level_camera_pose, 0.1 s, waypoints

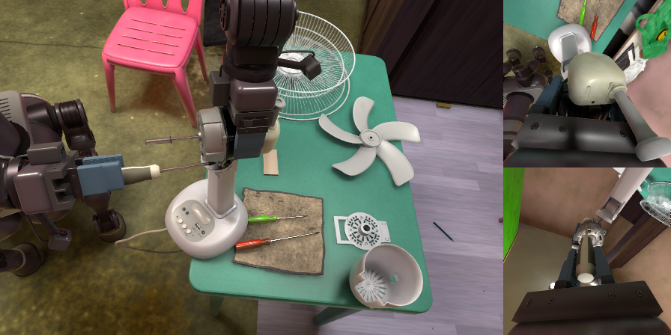R -150 411 225, 97 5 24, -21 66 72, 25. L 22 393 296, -4 97 -24, 25 -22 -94, 74. Camera 1447, 9 86 51, 99 -10 0
R462603306597505524479566572025 L506598324496597476525478406074

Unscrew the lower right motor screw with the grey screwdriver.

R462602305597504524475521595000 L505598324494597476525478406065
